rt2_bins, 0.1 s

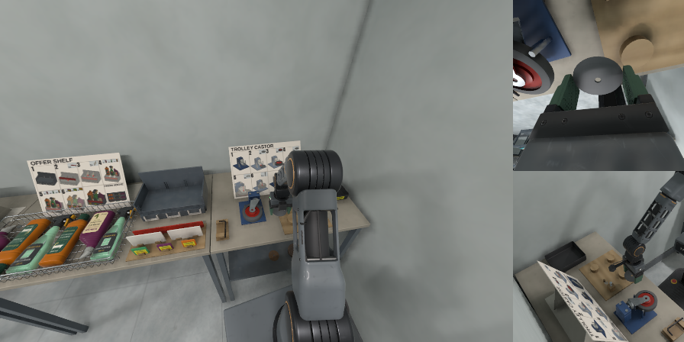R 484 -118 921, 0 -1 -100, -21 -98 1, 71. Base. Camera 22 141 1582, 74 -23 -63, -30 -96 0

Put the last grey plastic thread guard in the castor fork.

0 128 140 128 128 128 128 70 128 128 128
